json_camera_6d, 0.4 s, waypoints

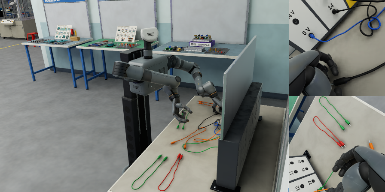R 254 116 1542, 77 41 -49, -44 89 5, 36, tips 17 20 124, 26 73 125, 6 73 125, -13 40 67. L 558 137 1975, 6 92 39, -71 -23 66, 14, tips 17 -25 107, 26 -67 108, 6 -44 75, -13 -40 66. Base. Camera 921, -6 -92 -39
{"right": {"position": [0.254, 0.116, 1.542], "rotation": [-0.463, -0.180, -0.868, -0.444, 0.895, 0.051], "gripper": 0.036, "thumb": [0.017, 0.020, 0.124], "index": [0.026, 0.073, 0.125], "middle": [0.006, 0.073, 0.125], "ring": [-0.013, 0.040, 0.067]}, "left": {"position": [0.558, 0.137, 1.975], "rotation": [-0.700, 0.322, -0.638, -0.712, -0.235, 0.662], "gripper": 0.014, "thumb": [0.017, -0.025, 0.107], "index": [0.026, -0.067, 0.108], "middle": [0.006, -0.044, 0.075], "ring": [-0.013, -0.040, 0.066]}, "base": [0.000, 0.000, 0.000]}

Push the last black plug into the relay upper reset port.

{"right": {"position": [0.254, 0.116, 1.542], "rotation": [-0.463, -0.180, -0.868, -0.444, 0.895, 0.051], "gripper": 0.036, "thumb": [0.017, 0.020, 0.124], "index": [0.026, 0.073, 0.125], "middle": [0.006, 0.074, 0.124], "ring": [-0.013, 0.040, 0.067]}, "left": {"position": [0.558, 0.140, 1.977], "rotation": [-0.700, 0.322, -0.637, -0.711, -0.238, 0.661], "gripper": 0.008, "thumb": [0.017, -0.030, 0.108], "index": [0.026, -0.063, 0.109], "middle": [0.006, -0.044, 0.075], "ring": [-0.013, -0.040, 0.067]}, "base": [0.000, 0.000, 0.000]}
